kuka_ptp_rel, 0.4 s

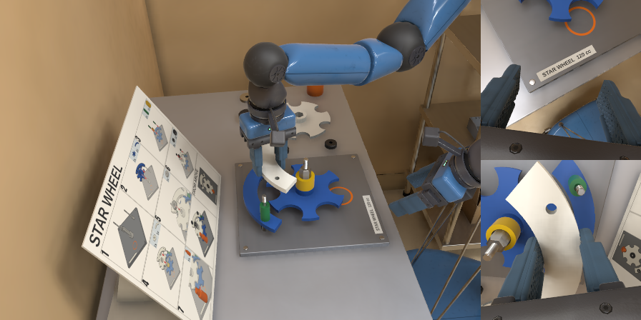R joints -27 43 66 0 -108 100, 603 49 995, 0 0 -100, 96 29 0, 39. L joints 2 -31 141 25 -78 141, 350 133 967, 50 -40 -77, -62 -78 0, 80. Torso joints 732. Base. Camera 656 755 1611, 0 -76 -65, -100 5 -7

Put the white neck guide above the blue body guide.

R: PTP_REL {A1 -1.42, A2 0.03, A3 -1.28, A4 0.25, A5 1.24, A6 -1.67}
R: GRIP(0.0)
L: PTP_REL {A1 0.16, A2 -0.03, A3 0.00, A4 0.11, A5 -0.03, A6 -0.15}
